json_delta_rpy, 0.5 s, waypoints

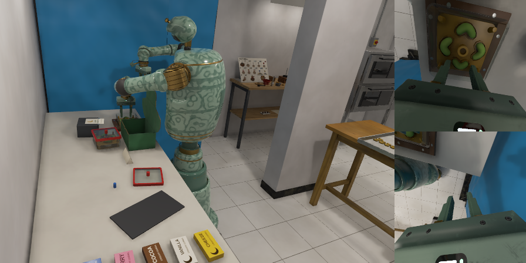R 422 -340 219, 1 0 -100, 88 -48 0, 31. L 448 -108 58, -1 1 -100, 86 52 0, 46. Base. Camera -213 1455 715, 11 -91 -40, -98 -16 10

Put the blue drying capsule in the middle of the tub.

{"right": {"position": {"x": -0.1, "y": 0.0, "z": 0.2}}, "left": {"position": {"x": 4.4, "y": 56.4, "z": 73.4}, "rotation": {"roll": -0.2, "pitch": -0.3, "yaw": 12.3}, "grip": 0.22}, "base": {"forward": 0.0, "left": 0.2, "turn_left": 0.0}}
